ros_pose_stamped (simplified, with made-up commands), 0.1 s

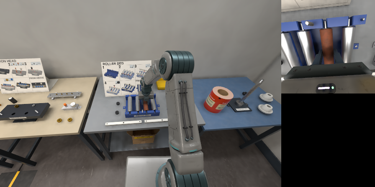R 567 107 44, 1 0 -100, 7 -100 0, 35. Base. Camera 4 150 726, 70 0 -71, -1 -100 0
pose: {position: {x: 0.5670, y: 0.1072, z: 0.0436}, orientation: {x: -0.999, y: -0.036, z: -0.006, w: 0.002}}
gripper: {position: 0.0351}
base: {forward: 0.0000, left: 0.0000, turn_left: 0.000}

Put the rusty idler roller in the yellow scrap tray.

pose: {position: {x: 0.5661, y: 0.1063, z: 0.0485}, orientation: {x: -0.999, y: -0.036, z: -0.005, w: 0.002}}
gripper: {position: 0.0252}
